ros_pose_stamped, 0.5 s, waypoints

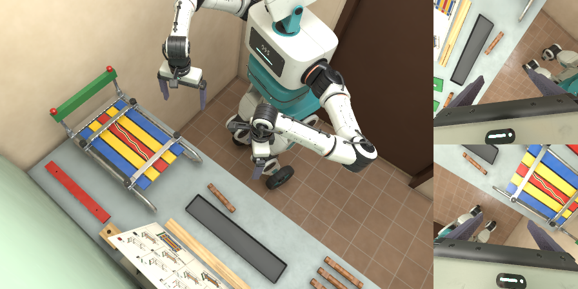R 499 -2 328, 0 0 -100, 64 -77 0, 128. L 401 299 273, 0 0 -100, -50 -86 0, 128. Base. Camera 777 623 1255, -27 -39 -88, -84 54 2
right_pose: {position: {x: 0.4994, y: -0.0016, z: 0.3284}, orientation: {x: -0.939, y: -0.343, z: 0.001, w: 0.002}}
right_gripper: {position: 0.1280}
left_pose: {position: {x: 0.4009, y: 0.2992, z: 0.2728}, orientation: {x: 0.966, y: -0.260, z: 0.000, w: 0.001}}
left_gripper: {position: 0.1280}
base: {forward: 0.0000, left: 0.0000, turn_left: 0.000}

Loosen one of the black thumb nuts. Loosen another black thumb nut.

right_pose: {position: {x: 0.4991, y: -0.0002, z: 0.3286}, orientation: {x: -0.939, y: -0.343, z: 0.001, w: 0.001}}
left_pose: {position: {x: 0.4001, y: 0.3001, z: 0.2729}, orientation: {x: 0.966, y: -0.260, z: 0.001, w: 0.001}}
base: {forward: 0.0527, left: 0.0014, turn_left: 0.067}
